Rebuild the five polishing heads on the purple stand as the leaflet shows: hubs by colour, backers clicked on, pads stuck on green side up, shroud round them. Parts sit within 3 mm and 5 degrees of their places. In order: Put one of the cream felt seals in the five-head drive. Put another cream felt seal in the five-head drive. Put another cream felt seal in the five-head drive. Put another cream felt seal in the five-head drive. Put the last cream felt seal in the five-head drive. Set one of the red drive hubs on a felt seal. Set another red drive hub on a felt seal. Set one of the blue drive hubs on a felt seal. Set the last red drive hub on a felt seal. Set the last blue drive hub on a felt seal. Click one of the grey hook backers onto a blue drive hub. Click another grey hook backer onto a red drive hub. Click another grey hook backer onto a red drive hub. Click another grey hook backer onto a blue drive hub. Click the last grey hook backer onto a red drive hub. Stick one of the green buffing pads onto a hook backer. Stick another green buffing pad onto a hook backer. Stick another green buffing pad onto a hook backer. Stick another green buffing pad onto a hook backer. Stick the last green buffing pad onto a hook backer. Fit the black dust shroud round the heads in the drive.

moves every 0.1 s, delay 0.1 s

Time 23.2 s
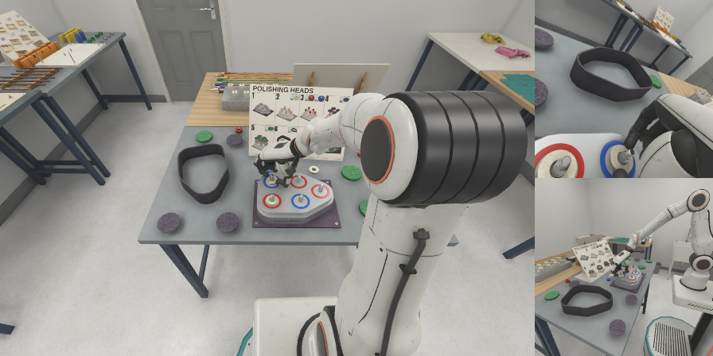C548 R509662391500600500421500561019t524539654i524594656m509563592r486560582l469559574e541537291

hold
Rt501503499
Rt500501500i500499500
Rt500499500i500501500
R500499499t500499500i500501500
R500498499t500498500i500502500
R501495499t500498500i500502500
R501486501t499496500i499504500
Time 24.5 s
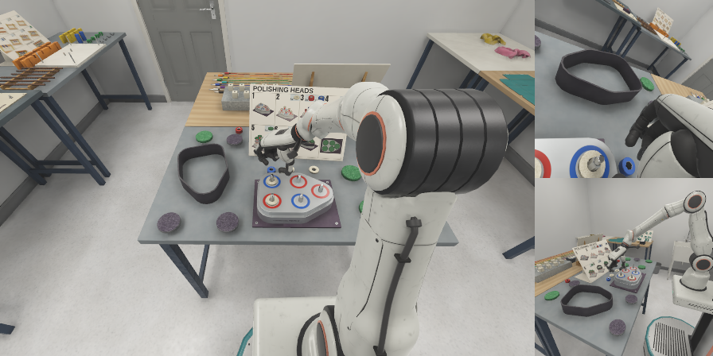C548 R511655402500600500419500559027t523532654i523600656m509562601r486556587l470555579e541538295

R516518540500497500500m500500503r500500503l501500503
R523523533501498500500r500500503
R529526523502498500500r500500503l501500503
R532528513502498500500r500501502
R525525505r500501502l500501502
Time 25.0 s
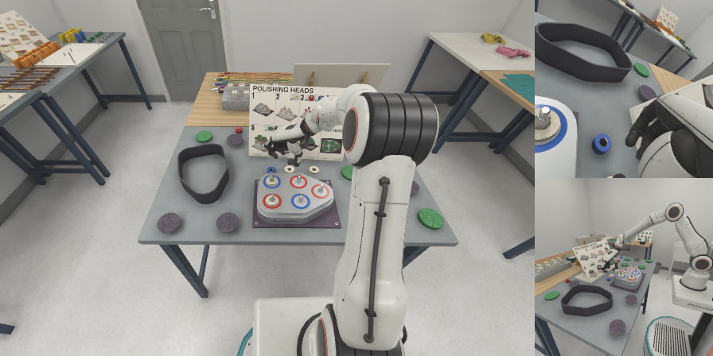C549 R522667420500600499416501555027t523532654i523600656m509562605r486556592l470555583e545550316

R516519502501499500500
R507510500
hold
R500498499
hold
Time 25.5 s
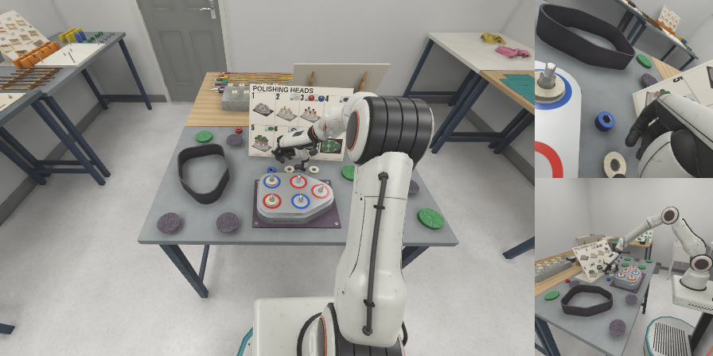C548 R528674421500600500416500554027t523532654i523600656m509562605r486557594l470556585e548555321

R501500499
R502506499
R503512498
R502514498
R501511499
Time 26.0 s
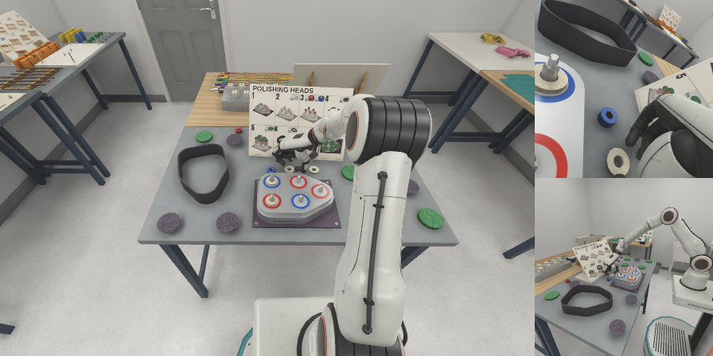C549 R529677421500600500416500554027t523532654i523600656m509562605r486557594l470556585e549556322

R500506499
hold
hold
R501501499t501507500i500496501
hold
Ri500496501
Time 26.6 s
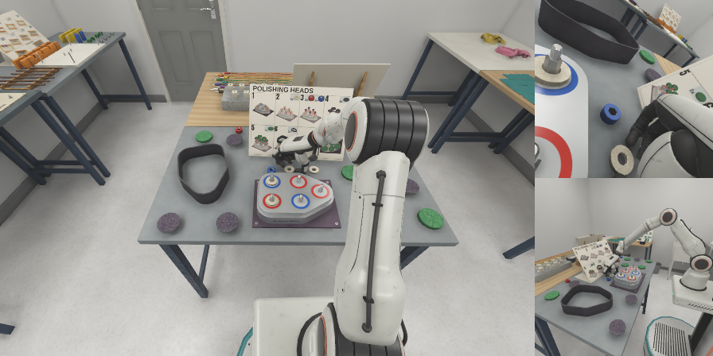C548 R529680421500600500416500554026t523534654i524600656m509562605r486557594l470556585e549557323

R501501499500500500500t500500501i500499500
Rt500499499i500498499m500500499r500501499l500500499
Rt500501499i500497499m500500495r500500496l500500496
R500501498r500500496l501500496
Rt500503499i500497500m500500495r500500496l501501496
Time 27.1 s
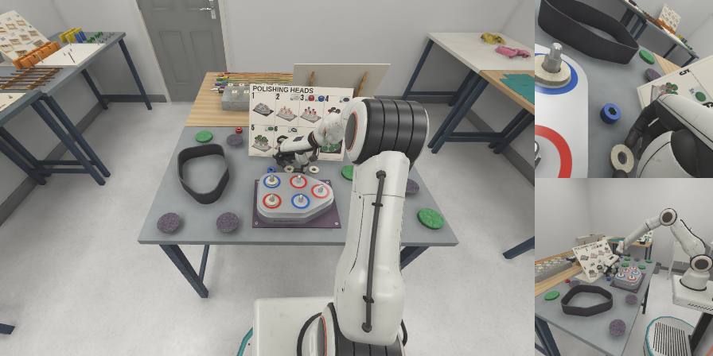C548 R529680421500600500416500554020t524538654i524596655m509562602r486557591l470556582e549557323

Rm500500496r500500496l501501496
Rm500500496r500500496
R501499499i500497500m500500496r500501496l500501497
R501489499m500500496r499501497l500501497
R501477497t500503500m500501496r499501497
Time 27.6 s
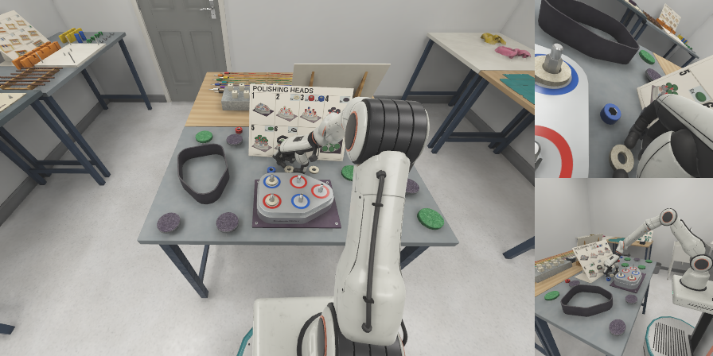C549 R529679421500600500416500554019t524538654i524595656m509562595r487557585l470557577e549557323

R501465493r499502498l500501498
R501458487l500500499
R502454481t500502500i500498500m500500502r500502501l500500501
R503457476r500500502l501499502
R503464468t501503499i501497499r500500501
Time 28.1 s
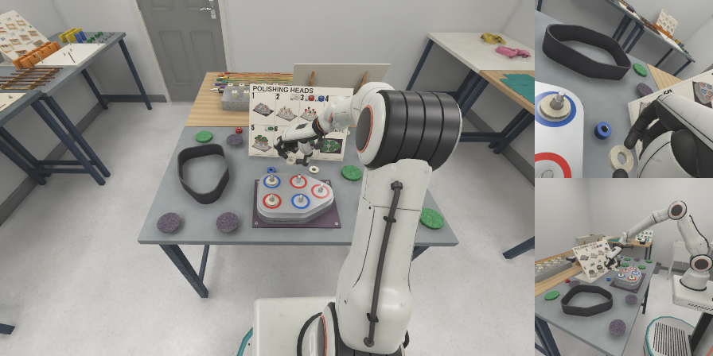C548 R529659415500600501416499554019t524539655i524595656m509563593r486559583l469558575e548548312

R503473460i501496499l501500500
R504484455t501504499m500500499r500501498
R505492452m500500498l500501498
R505497451
R505499450r500501499
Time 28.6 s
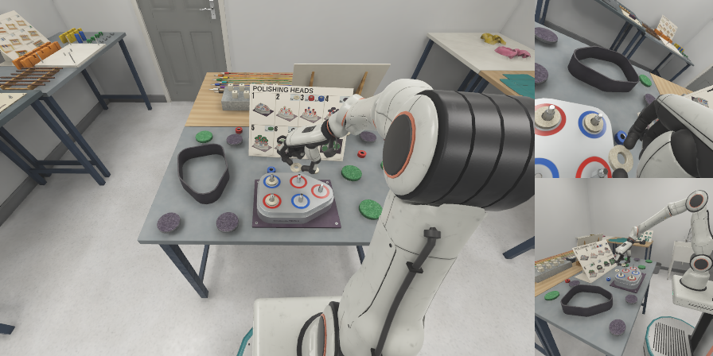C548 R531649392500600502416499554018t524539655i524594657m509563593r486560583l469558575e547537290

R505500452
R504501456
R503503466
R503504477
R501503488
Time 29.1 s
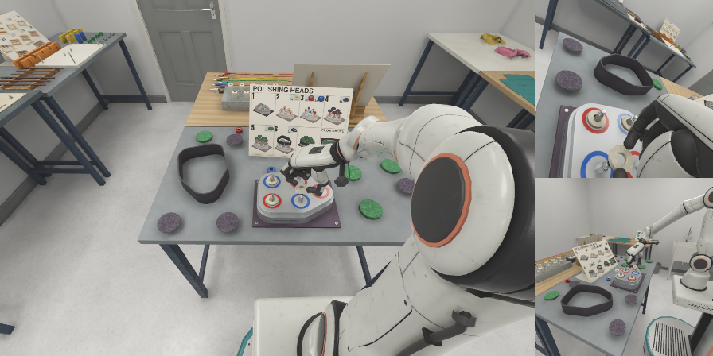C548 R533650370500600502416499554018t524539655i524594657m509563592r486560582l469558574e544532271

hold
hold
R501500500t500502499i500498499m500500501r499499501l501499501
R501501500m500500502r500499502l501499502
R501506500m500499503r500499502
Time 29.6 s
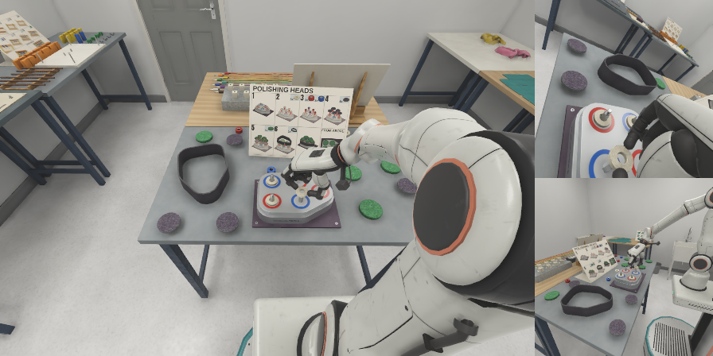C548 R534650368500600500416500554018t524539654i524594656m509563593r486560583l469558575e544532269

R500511501r500499502l500500502
R500513500
R501514500
R501514499
R500514499
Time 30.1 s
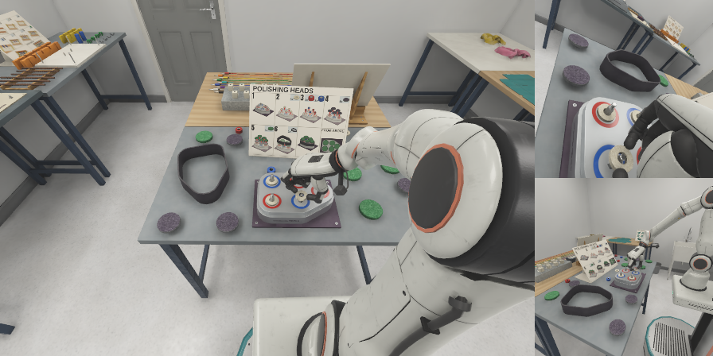C548 R534657369500600500416500554018t524539654i524594656m509562595r486559585l469558577e545533273

R500513499m500500501
R500512499
R500507499
hold
hold
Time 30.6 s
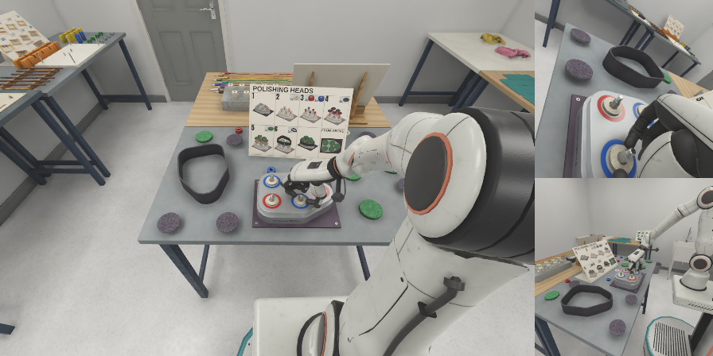C548 R534662369500600500416500554018t524538654i524594656m509562596r486558585l469558577e546533277

R500500500t500501500i500499500
Rt500501500
Rt500499500i500501500
R501500499t500499500i500502500
R501498499t500498500i500502500
R500495500t500497500i500503500
R500486501t499496500i499503500
R502477503m500500503r500500503l500499502
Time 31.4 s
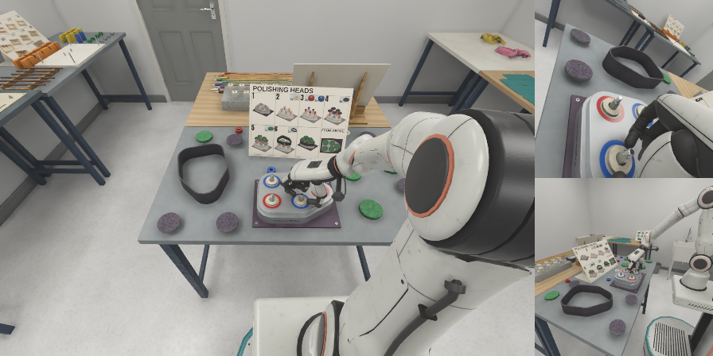C548 R534661369500600500416500554024t524535654i524598656m509562596r486558585l469558577e545533277

R506472514m500500506l501498504
R511472526i500501500m500500507r500501504l501499505
R516481538m500500505r500500503l501499504
R518494542m500500503r500500503
R518506544m500500502r500499502l500500502
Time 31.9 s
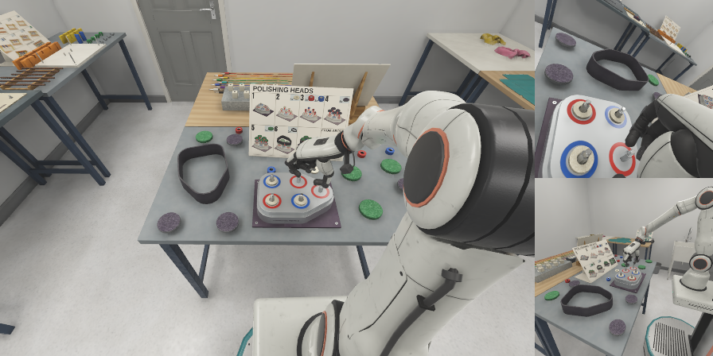C548 R539649382500600500416500554027t523532655i523600656m509562604r486559590l470556583e546534279

R517514543r500499502
R517521542r500499502
R516523539r500499502l501500501
R517525539
R517525539
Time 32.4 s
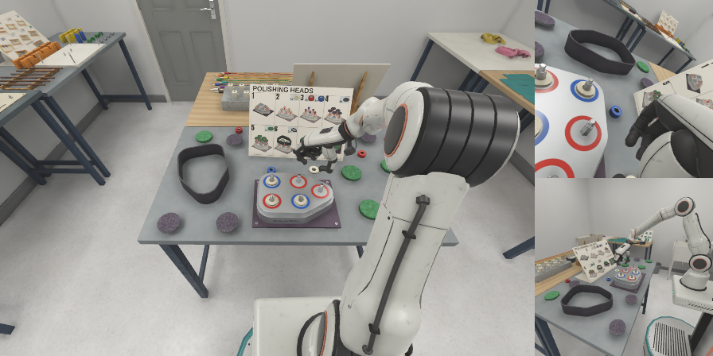C548 R548658404500600498416501554027t523532655i523600656m509562605r486557594l470556585e553543303

R515526537
R513526532
R509525520
R504520509
R501511502
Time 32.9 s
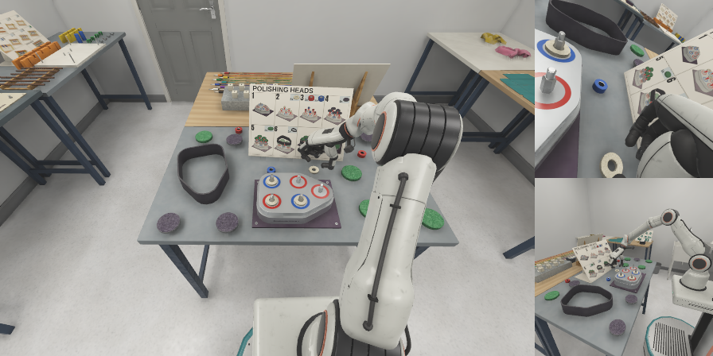C549 R555672420500600498416501554027t523532655i523600656m509562605r486557594l470556585e559557321

R500504500
hold
hold
R499506497
R498513496
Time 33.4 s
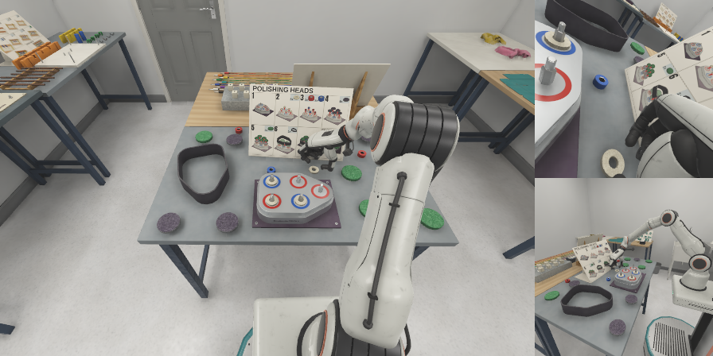C548 R555674421500600500416500554027t523532655i523600656m509562605r486557594l470556585e560558322

R498515497
R499511499
R500505499
hold
Ri500500501
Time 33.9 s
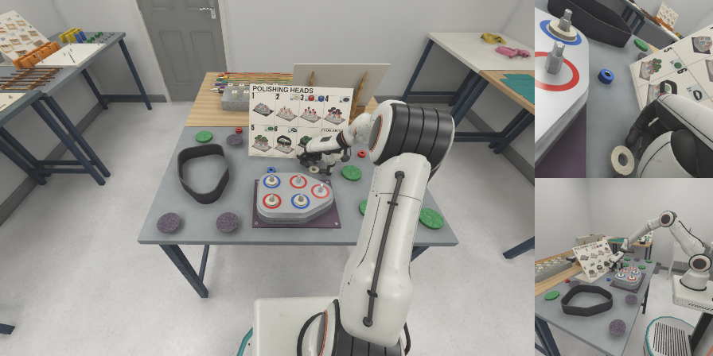C548 R555680421500600500416500554027t523532655i524600656m509562605r486557594l470556585e560560324

hold
Rt501505500i500498501
R500501499t501507500i500496501
R500502499i500495500
Ri501495500
Rt500499500i500499500
Rt500501499i500498499m500500497r500501497l500500497
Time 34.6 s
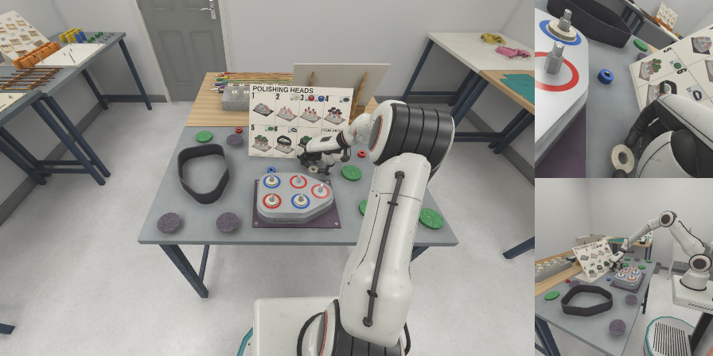C548 R554680421500600500416500554020t524538655i524597656m509562605r486557594l470556585e560560324

Rm500499495r500500496l501500496
Rt500503499i500497500r500500496
Rm500500495r500500496l501501496
Rm500500495r500500496
Rr500500496l500501497
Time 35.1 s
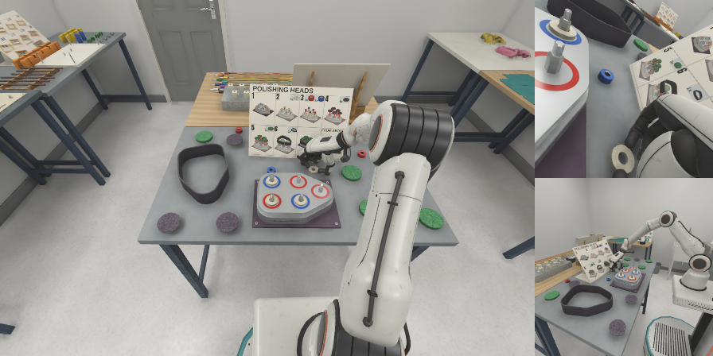C548 R554680421500600500416500554019t524538654i524596655m509561600r486557589l470556580e560560324

R501499498i500497500m500500496r500501496l500501497
R501489497t500503500m500501496r500501496l500501497
R500476494500502500500l500501497
R499465483500505500500t501504499m500502498r499502498l500501498
R498462471500509500500i501497499
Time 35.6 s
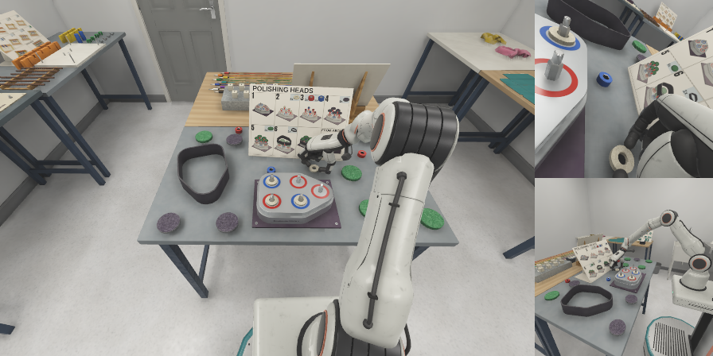C549 R555675419500600500416500555019t524539655i524595656m509562593r486558583l470558575e559557321

R498463463500512500500r499502499
R498466458499513500500
R498470456499512500500
R497471455499513500500
R497477453499513500500
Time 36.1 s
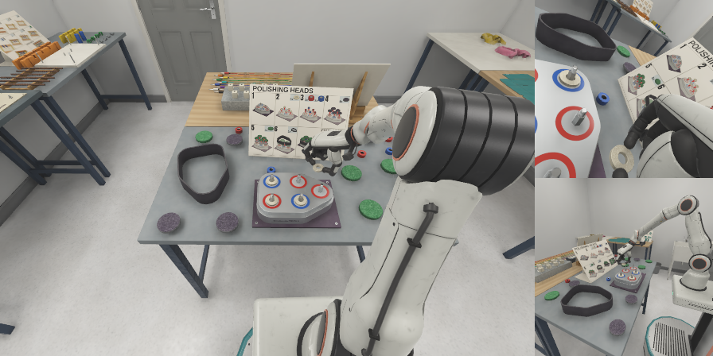C548 R554657400500600501430499571019t524539654i525595656m509564592r486560582l469559574e553539296

R497486455499512500500
R498495463498510500500
R499501474498506500500
R500503488498503500500
R500502496
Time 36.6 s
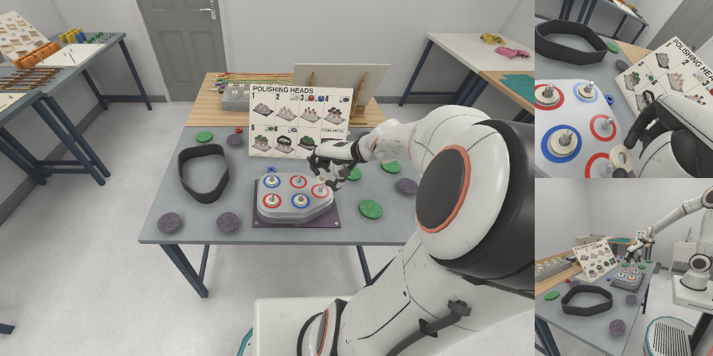C548 R552650380500600501446499584019t524539654i525595656m509564592r486560582l469559574e545532271

hold
hold
hold
hold
R502505499
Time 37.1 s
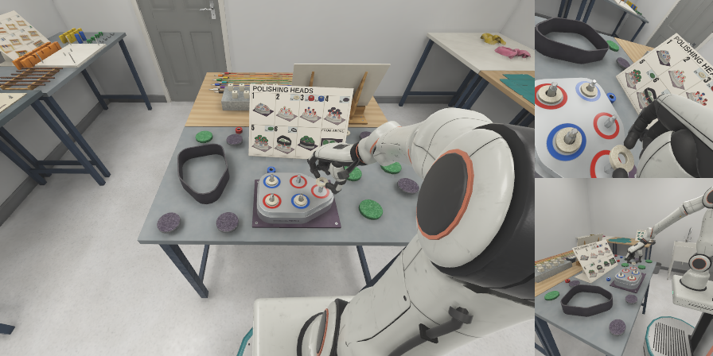C548 R552651379500600500447500585018t524539654i525595656m509564592r486560582l469559574e545532271

R502511499
R502513499
R501513499
R500513499
R500513499
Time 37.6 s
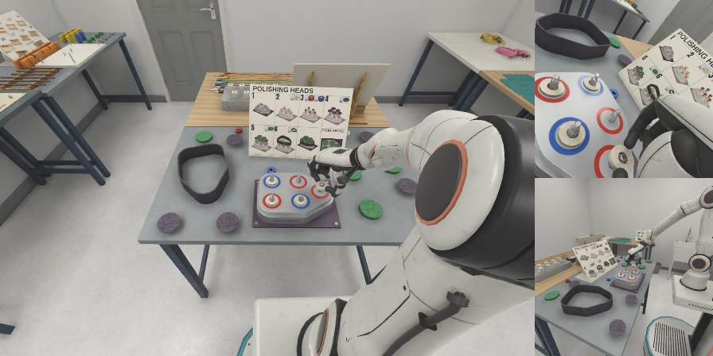C548 R553656378500600500447500585018t524539654i525595656m509564592r486560582l469559574e546533274

R500513499
R500511500
R500507499
hold
hold
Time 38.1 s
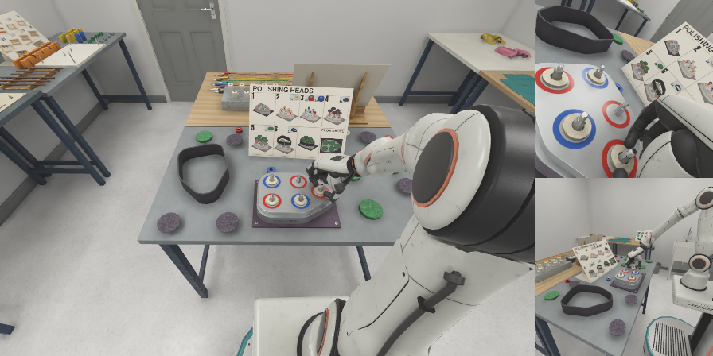C548 R553662378500600500447500585018t524539654i525595656m509564592r486560582l469559574e547533278

hold
R500500500t500502500
R500499500t500501500i500499500
Rt500499500i500501500
Ri500502500
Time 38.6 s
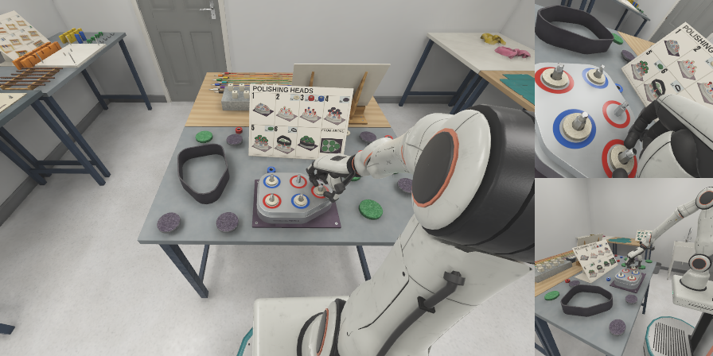C548 R553662378500600500447500585018t524539655i525594656m509564592r486560582l469559574e547533278

R500498499t500498500i500502500
R501495499t500497500i500503500
R502485499t500496500i500503500
R505476498i499502500m500499503r500499502l500499502
R517475493t499498500i499501500m500499507r500497504l501497504
